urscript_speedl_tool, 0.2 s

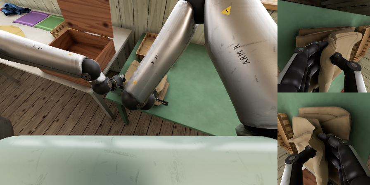R 72 545 302, 22 80 56, -28 60 -75, 5, tips 0 -17 143, 23 -3 144, 0 5 146, -23 -1 144. L -95 542 367, 22 80 56, 29 -61 74, 4, tips 0 17 144, 23 1 144, 0 -6 147, -23 3 145. Base. Head 0 60. Camera 618, 0 87 49, 100 0 0

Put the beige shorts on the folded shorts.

speedl(in_tool([0.000, 0.000, 0.000, 0.00, 0.00, 0.00]), a=5) # right
rq_move(255) # right
set_thumb([0.000, -0.110, 0.050]) # right
set_index([0.000, 0.119, 0.037]) # right
set_middle([0.000, 0.117, 0.031]) # right
set_ring([0.000, 0.116, 0.037]) # right
speedl(in_tool([0.000, 0.000, 0.000, 0.00, 0.00, 0.00]), a=5) # left
rq_move(255) # left
set_thumb([0.000, 0.114, 0.052]) # left
set_index([0.000, -0.118, 0.033]) # left
set_middle([0.000, -0.124, 0.040]) # left
set_ring([0.000, -0.126, 0.037]) # left
set_base([0.000, 0.000, 0.00])
set_head([0.00, 0.00])
